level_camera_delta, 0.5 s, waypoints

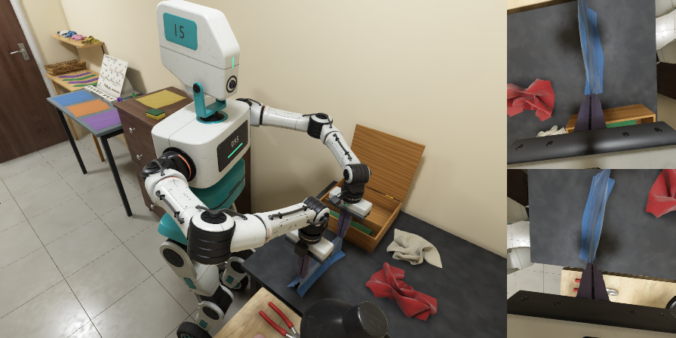R 150 769 538, -1 100 0, 72 1 -69, 2. L 309 768 697, -1 100 0, -72 0 69, 2. Base. Camera 883, 0 58 82, 100 0 0

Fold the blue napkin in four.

R506463497500498500498 L501463502500498500498 B500500500
